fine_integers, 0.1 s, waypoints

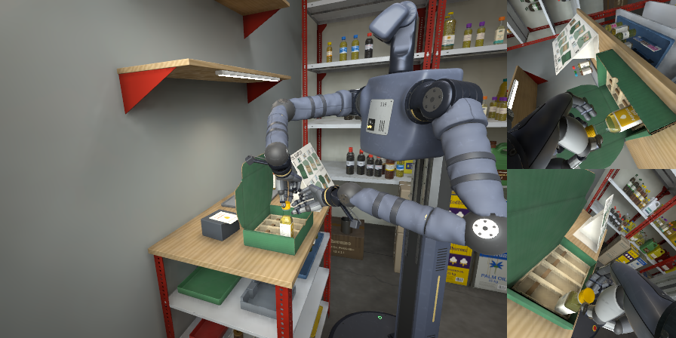R 446 -22 182, -2 -1 -100, -57 -82 2, 29, tips 14 24 124, 24 68 125, 6 67 126, -10 43 55, -22 42 51. L 414 -7 155, 84 -35 -42, 39 92 0, 36, tips 15 -21 124, 23 -72 125, 6 -72 125, -10 -41 66, -21 -39 60. Base. Camera 685 857 536, -14 -96 -25, -99 16 -5
44572,-2189,18190,29814,-9365,-191,2864,1436,2390,12425,2401,6801,12522,630,6708,12600,-1002,4329,5549,-2179,4172,5053,41370,-739,15505,4028,19749,-2514,3577,1509,-2138,12414,2350,-7192,12542,637,-7238,12544,-985,-4068,6628,-2110,-3879,5971,0,0,0

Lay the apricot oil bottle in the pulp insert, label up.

44566,-2189,19578,29812,-9370,-198,3442,1439,2016,12428,2400,7174,12530,627,7213,12554,-1009,4243,5738,-2159,4122,5253,41760,-953,15360,4041,19822,-2610,3533,1519,-2144,12415,2344,-7186,12545,635,-7242,12541,-991,-4067,6481,-2129,-3923,5934,18,2,-5
